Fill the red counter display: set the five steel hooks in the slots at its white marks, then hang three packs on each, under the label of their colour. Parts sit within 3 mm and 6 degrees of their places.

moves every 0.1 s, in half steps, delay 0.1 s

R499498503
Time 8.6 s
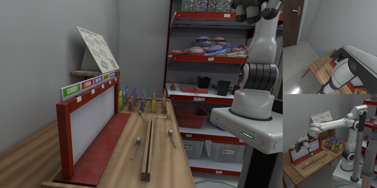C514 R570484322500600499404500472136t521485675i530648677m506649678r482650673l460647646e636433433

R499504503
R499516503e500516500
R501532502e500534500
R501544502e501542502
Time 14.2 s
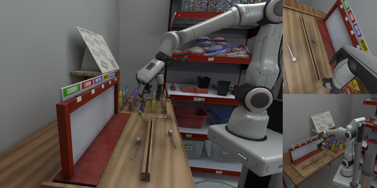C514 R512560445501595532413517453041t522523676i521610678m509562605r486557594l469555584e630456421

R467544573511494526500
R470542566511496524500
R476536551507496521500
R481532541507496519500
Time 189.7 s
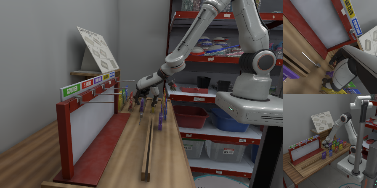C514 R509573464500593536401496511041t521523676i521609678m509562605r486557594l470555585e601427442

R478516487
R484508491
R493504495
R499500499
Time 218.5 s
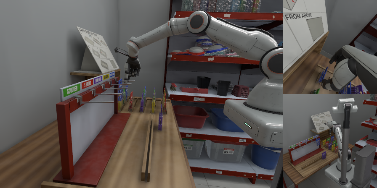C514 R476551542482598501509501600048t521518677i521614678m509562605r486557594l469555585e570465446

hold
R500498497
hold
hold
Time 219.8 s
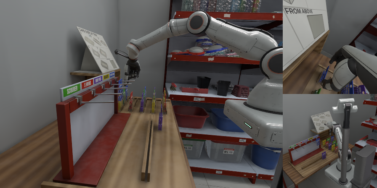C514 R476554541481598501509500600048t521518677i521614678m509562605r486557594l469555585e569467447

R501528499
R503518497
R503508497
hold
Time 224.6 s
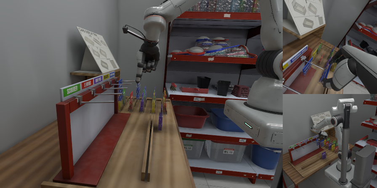C514 R499532450481598502510499600042t521523677i521609678m509564589r486560579l469559572e603422403

hold
hold
hold
hold
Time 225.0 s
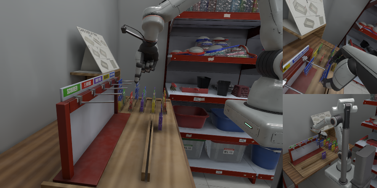C514 R499532450481598502510500600042t521523677i521609678m509564589r486560579l469559572e603422403

hold
R504500502
hold
hold
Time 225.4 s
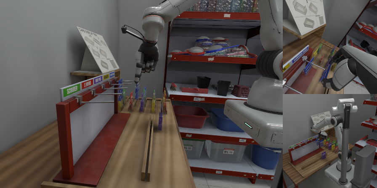C514 R499532450481598502510500600042t521523677i521609678m509564589r486560579l469559572e603422403

hold
R496500501
R489500502
R481502503
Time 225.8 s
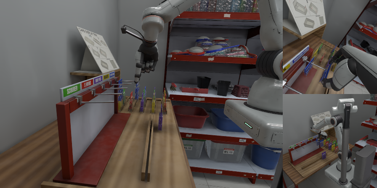C514 R498532450481598502510500600042t521523677i521609678m509564589r486560579l469559572e602423403

R476500503
R470502503
R462502502501500501500
R457504503
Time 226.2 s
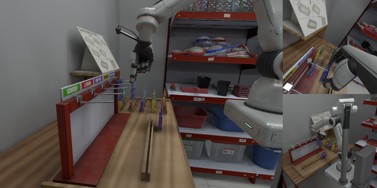C514 R490533451481598502510500600042t521523677i521609678m509564589r486560579l469559572e595425404

R457504503
R467504502
R480506502
R490504501
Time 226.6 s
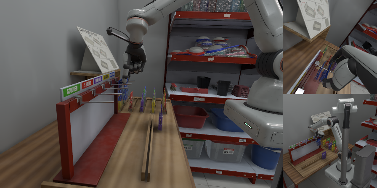C514 R483535452481598502510500600042t521523677i521609678m509564589r486560579l469559572e589429404

R497504500
R501502501
hold
hold
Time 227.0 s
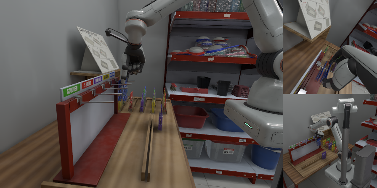C514 R482535452481598502510500600042t521523677i521609678m509564589r486560579l469559572e588429404

hold
hold
Rt501506500i501495500
Rt501500500i500499500
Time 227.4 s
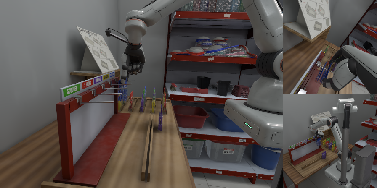C514 R482535452481598502510500600043t521522677i521609678m509564589r486560579l469559572e588429404

Rt500499500i500501500
Rt500498500i500502500
Rt500498500i500502500
Rt500497500i500503500
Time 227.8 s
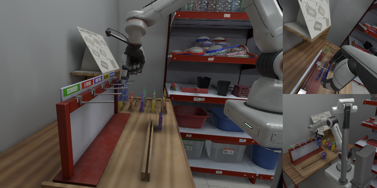C514 R482535452481598502510500600046t521520677i521611678m509564589r486560579l469559572e588429404

Rt500497500i500503500
Rt500498500m500499507r500497504l500499502
Rt500500499m500499508r500498509l501497508
Rt500501500m500500508r500498507l501498506
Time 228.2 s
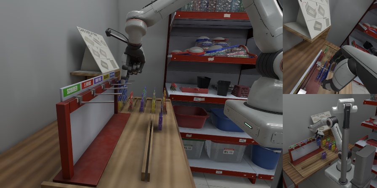C514 R482535452481598502510500600049t521518677i521614678m509562595r486558583l469558575e588429404

R503494500m500500508r500499505l501498508
R501486499m500499508r500500503l501499506
R503476503r500500503l501498504
R505464506r500500503l500500502
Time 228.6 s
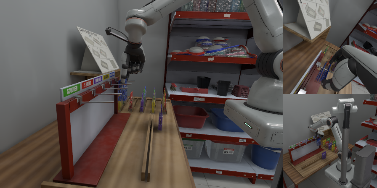C514 R482532452481598502510500600048t521519677i521614678m509562604r486557590l470555583e589429404

R512460522499500499500m500500501r500500503l500500501
R522466545499500496500r500500503
R533484570499500496500
R540496590500500497500
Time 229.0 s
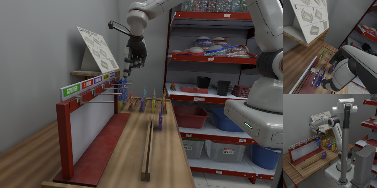C514 R486526461483599502509500600048t521519677i521614678m509562605r486557593l469555584e593427407

R544506603500500497500
R542512607500500497500
R542520610502500496500
R541524608502500496500
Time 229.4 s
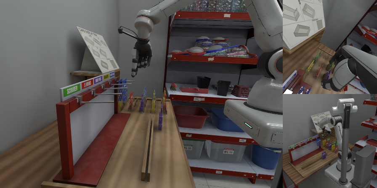C514 R495529485486599501509500600048t521519677i521614678m509562605r486557593l470555584e594427414

R538526608500500497500
R534528607500500497500
R535530608503502497500
R532532605503502497500
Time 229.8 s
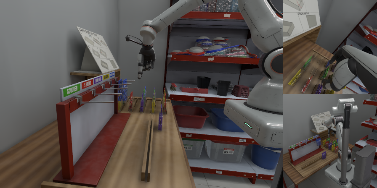C514 R503536509489599500509501600048t521519677i521614678m509562605r486557593l470555584e592431425

R532536605503500497500
R531540604503500497500
R526542589503502497500
R520542571503502497500
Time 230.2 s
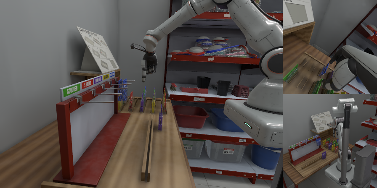C514 R510545531492600499509501600048t521519677i521614678m509562605r486557593l470555584e588439437

R513538547
R507526523503500500500
R503514506
hold
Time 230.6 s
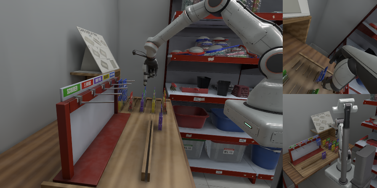C514 R511551538493600500509501600048t521519677i521614678m509562605r486557593l470555584e586444442

hold
hold
hold
hold
R502496496
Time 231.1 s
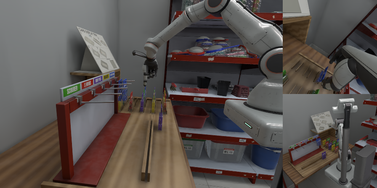C514 R511552538493600501509500600048t521519677i521614678m509562605r486557593l470555584e586444441

hold
hold
hold
R503508497
R503518495500498500500
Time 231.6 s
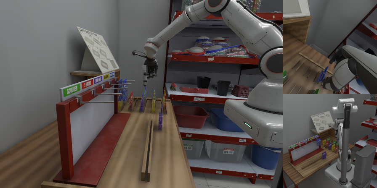C514 R511551538493600501509500600048t521519677i521614678m509562605r486557593l470555584e586444441

R503530495
R503534497
R503530497
R503518497
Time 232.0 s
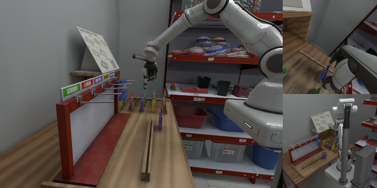C514 R512559538493600500508500600048t521519677i521614678m509562605r486557593l470555584e585446443

hold
R501498499
hold
hold
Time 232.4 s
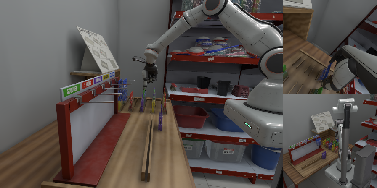C514 R512560538493600500508500600048t521519677i521614678m509562605r486557593l470555584e584446443

Rt500503500i500497500
Rt500505500i500495500
Ri500495500
Rt500505500i500495500
Rt500502500i500497500
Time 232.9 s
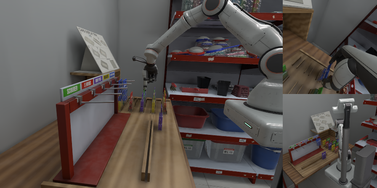C514 R512560538493600500508500600043t521522677i521610678m509562605r486557593l470555584e584446443

Rt500506499i500494499m500500498r500501498l501500498
Rt500510499i501490499m500499495r500500496l501501496
Rr500500496
Rt501512499i502489499m500500495r500500496l501501496
Ri501489499m500500495r500500496l501501497
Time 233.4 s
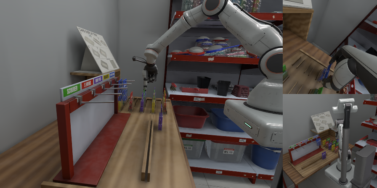C514 R512560538493600500508500600041t521523677i521609678m509561600r486557589l470556580e584446443

Rr500500496l501501497
R503488497m500500496r500501496l500501497
R503476497m500500496r499501496l500501497
R503452497
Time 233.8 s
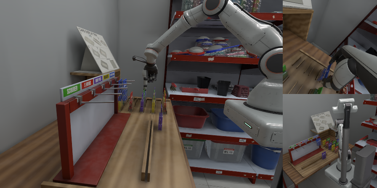C514 R512558538493600501508500600041t521523677i521609678m509561594r486558584l470558576e585445442

R506432495m500501496r499501496l500501497
R516410485
R527402473
R538402455m500502498r500502499l500501499
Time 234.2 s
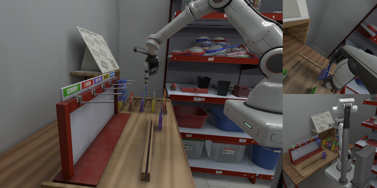C514 R516538533492600501508499600041t521523677i521609678m509562590r486559580l469559573e592437436

R543412437
R543430419
R536446403
R524464389
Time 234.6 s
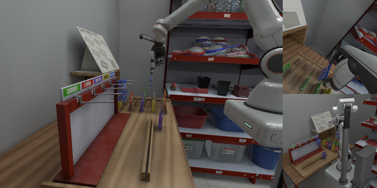C514 R524524515492600502508499600042t521523677i521609678m509564589r486560580l469560573e605425422

R512478385497502497500
R499492382
R490502380
R478510383
